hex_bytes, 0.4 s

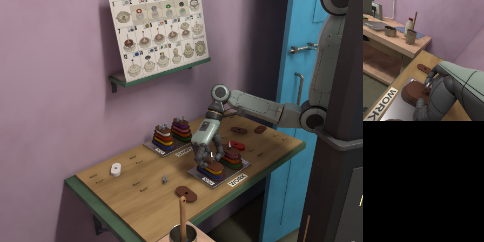R 96 715 1025, 16 97 -19, -73 -1 -68, 28, tips 22 24 129, 22 87 131, 8 54 77, -14 52 68. Base. Camera 777, -1 46 89, 100 2 0

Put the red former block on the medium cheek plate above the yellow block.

8057F47F5800800800BC97FF8037F37FE80C7F48007F089780D7D6892800800800
